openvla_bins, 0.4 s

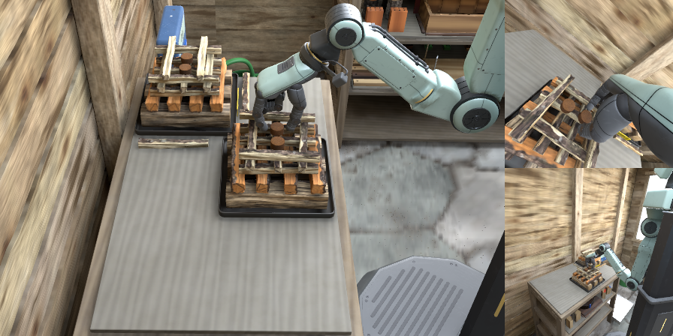R 53 -95 1355, -1 73 69, -100 -1 0, 22, tips 20 28 149, 20 84 151, 8 53 79, -13 50 70. Base. Camera 1015, 1 -73 -69

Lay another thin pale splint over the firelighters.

127 112 117 128 128 128 40 128 132 128 128 125 128 127 128 133 128 127 134 128 128 128
